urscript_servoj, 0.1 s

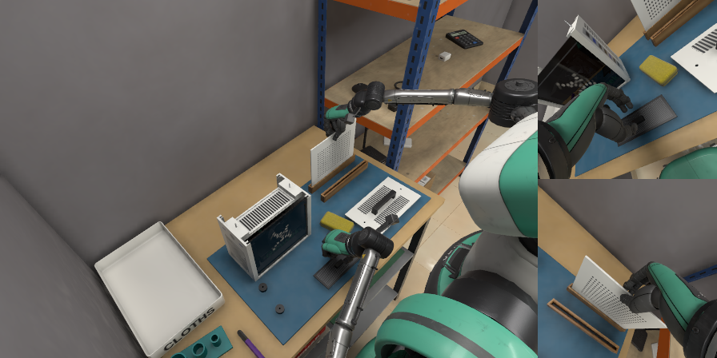R joints 80 60 -87 85 -111 45 -154, 610 -318 201, 6 1 -100, 99 12 6, 0, tips 16 41 124, 21 54 126, 5 52 124, -13 49 121, -28 51 109. L joints 26 18 -67 114 -5 -90 66, 358 -38 70, 0 0 -100, -100 4 0, 29, tips 15 -25 124, 24 -69 125, 6 -69 126, -10 -40 66, -21 -39 60. Torso joints 344. Base. Camera 67 414 957, 54 -43 -72, -69 -71 -10
servoj([1.4046, 1.0462, -1.5106, 1.4815, -1.9451, 0.7841, -2.6945]) # right
rq_move(255) # right
set_thumb([0.016, 0.041, 0.124]) # right
set_index([0.021, 0.054, 0.126]) # right
set_middle([0.005, 0.052, 0.124]) # right
set_ring([-0.013, 0.049, 0.121]) # right
set_little([-0.028, 0.051, 0.109]) # right
servoj([0.4508, 0.3212, -1.1730, 1.9828, -0.0821, -1.5786, 1.1568]) # left
rq_move(178) # left
set_thumb([0.015, -0.025, 0.124]) # left
set_index([0.024, -0.069, 0.125]) # left
set_middle([0.006, -0.069, 0.126]) # left
set_ring([-0.010, -0.040, 0.066]) # left
set_little([-0.021, -0.039, 0.060]) # left
set_torso([0.344])
set_base([0.000, 0.000, 0.0000])

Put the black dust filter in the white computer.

servoj([1.4910, 1.0414, -1.5135, 1.5069, -1.9121, 0.8676, -2.6882]) # right
set_thumb([0.020, 0.079, 0.101]) # right
set_index([0.019, 0.030, 0.113]) # right
set_middle([0.005, 0.043, 0.119]) # right
set_ring([-0.012, 0.044, 0.118]) # right
set_little([-0.028, 0.052, 0.109]) # right
servoj([0.4493, 0.3229, -1.1736, 1.9825, -0.0828, -1.5760, 1.1581]) # left
rq_move(177) # left
set_middle([0.006, -0.070, 0.125]) # left
set_ring([-0.009, -0.040, 0.066]) # left
set_torso([0.345])
set_base([0.000, 0.000, 0.0002])
